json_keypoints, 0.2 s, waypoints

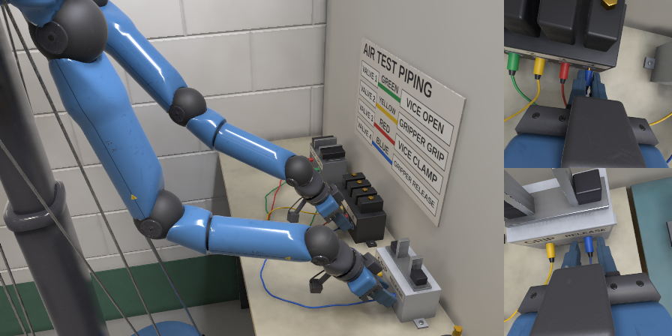R 593 -390 53, 67 -8 -74, -12 -99 0, 30. L 623 -138 52, 57 -6 -82, -11 -99 0, 12. Base. Camera 165 -953 770, 22 83 -51, 96 -28 -5
{"right": {"points": [513.1, -380.2, 141.8, 595.9, -364.9, 52.7, 590.0, -414.8, 52.8]}, "left": {"points": [554.9, -130.7, 150.3, 621.4, -154.2, 51.9, 624.9, -122.0, 51.9]}, "base": [0.0, 0.0, 0.000]}

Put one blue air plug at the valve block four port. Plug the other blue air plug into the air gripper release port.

{"right": {"points": [514.8, -381.8, 141.4, 596.8, -366.2, 51.6, 591.0, -416.1, 51.7]}, "left": {"points": [561.7, -131.7, 148.2, 627.5, -149.0, 48.8, 629.6, -128.7, 48.8]}, "base": [-0.1, 0.0, 0.000]}
